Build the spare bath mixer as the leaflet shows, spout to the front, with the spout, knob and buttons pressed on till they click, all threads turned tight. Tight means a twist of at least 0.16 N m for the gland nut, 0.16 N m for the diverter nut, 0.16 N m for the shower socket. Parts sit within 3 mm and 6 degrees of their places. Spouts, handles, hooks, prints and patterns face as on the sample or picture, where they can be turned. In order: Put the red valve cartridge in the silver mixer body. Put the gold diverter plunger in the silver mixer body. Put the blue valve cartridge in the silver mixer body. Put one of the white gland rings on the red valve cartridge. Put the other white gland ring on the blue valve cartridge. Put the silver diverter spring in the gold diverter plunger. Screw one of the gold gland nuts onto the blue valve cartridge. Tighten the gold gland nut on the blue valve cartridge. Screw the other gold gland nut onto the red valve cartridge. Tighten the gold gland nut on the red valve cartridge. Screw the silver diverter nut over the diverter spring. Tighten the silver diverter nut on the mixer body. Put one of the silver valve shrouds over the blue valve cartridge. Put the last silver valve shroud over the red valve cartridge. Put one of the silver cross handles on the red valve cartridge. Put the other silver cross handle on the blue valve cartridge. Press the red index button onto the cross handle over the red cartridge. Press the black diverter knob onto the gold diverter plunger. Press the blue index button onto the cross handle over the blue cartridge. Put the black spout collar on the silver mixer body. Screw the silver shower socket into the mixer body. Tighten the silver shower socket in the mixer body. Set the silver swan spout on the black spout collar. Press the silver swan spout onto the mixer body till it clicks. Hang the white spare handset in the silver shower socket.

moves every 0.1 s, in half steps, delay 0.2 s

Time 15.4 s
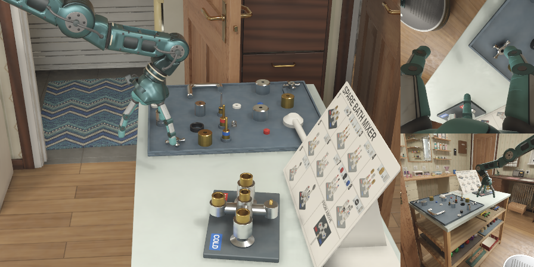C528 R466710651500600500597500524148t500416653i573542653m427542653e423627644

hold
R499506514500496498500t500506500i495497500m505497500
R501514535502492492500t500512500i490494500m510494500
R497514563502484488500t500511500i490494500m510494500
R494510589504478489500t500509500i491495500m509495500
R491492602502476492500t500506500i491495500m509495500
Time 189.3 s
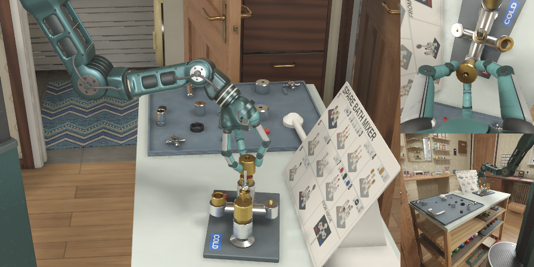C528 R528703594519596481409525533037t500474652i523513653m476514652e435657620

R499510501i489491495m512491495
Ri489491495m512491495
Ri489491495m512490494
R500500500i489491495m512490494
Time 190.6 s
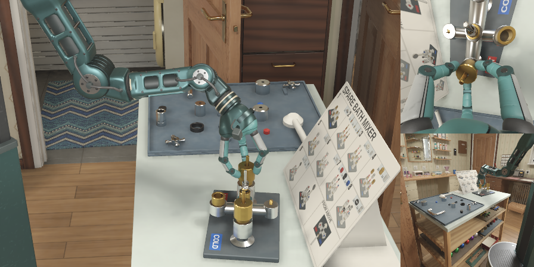C528 R527706594519596482427526563036t500473652i523513652m476514652e438656621

R503500500520602480500i489491495m511491494
R503500500520602480500i490491495m511491494
R503500500520602480500i490491496m511491495
R504502499521602479500i490491496m511490495
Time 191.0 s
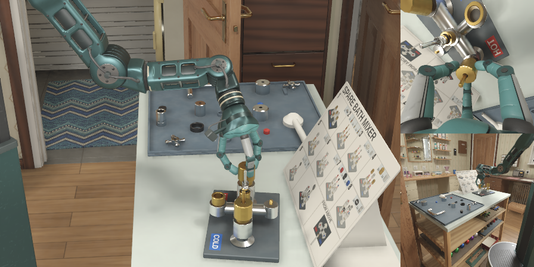C528 R527706594519596482493520598036t500474652i522513652m477514652e449649623

R504502499521602479500i489491496m511490495
R504502499521602479500i489491496m511490494
R504502499521602479500i489491496m511490494
R504502499523602480500i489491495m512490494
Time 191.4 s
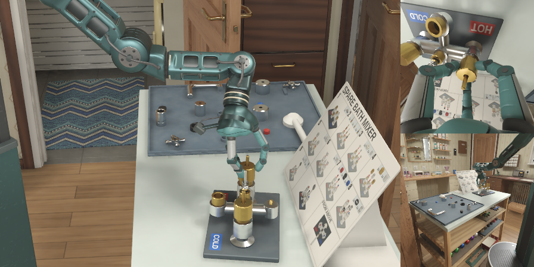C528 R527706594520596481564502577036t500474652i523513652m476514652e463638621

R504500499523602480500i489491495m512490494
R503500497520590483500i488491495m511490494
R501500499513552487500i488491495m511491494
R501500499506518494500i488490495m511491494
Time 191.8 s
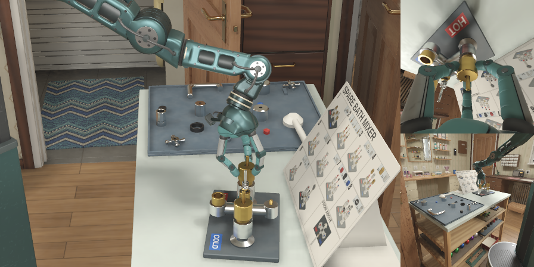C528 R527706594518596480598485516036t500474652i523513652m477513652e473624615

Ri488490494m511491494
Ri487490494m511491494
Ri487490494m511491494
Rt500505498i492493496m507494496
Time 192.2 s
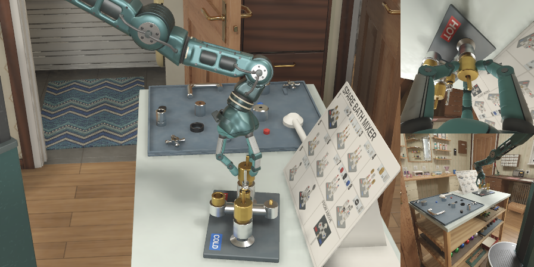C528 R527706594519596481598483508036t500474652i524514653m477513652e473624614

R503502500500498497500t500501499i498498499m502499499
Rt500499500i501500500m499500500
R503500500500498500500t500499500i501501500m499501500
R501500499504496499500t500499500i502501500m498501500
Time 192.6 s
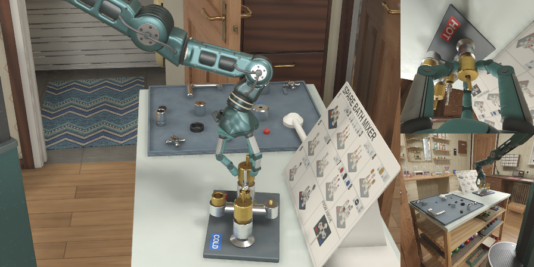C528 R527706594519596481598482508038t500473652i524514653m476514652e472624614

R501498499517496497500t500498500i502501500m498501500
R500496497523486497500t500498500i502501500m498501500
R501494499507450501500i502501500
R497500500489416506500
